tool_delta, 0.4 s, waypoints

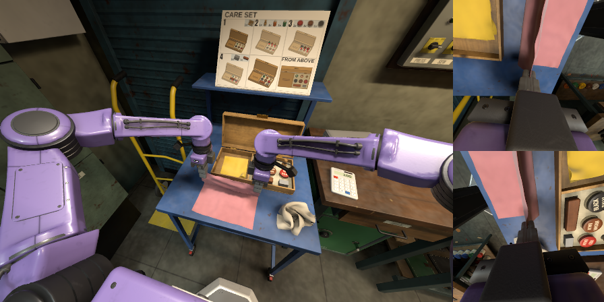R 117 494 313, -3 100 -9, 28 10 96, 2. L -94 494 379, -4 99 -13, -28 -14 -95, 2. Base. Camera 1412, 0 69 72, 100 0 0

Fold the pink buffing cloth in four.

R500463520481500502499 L500535522515500502499 B499500500
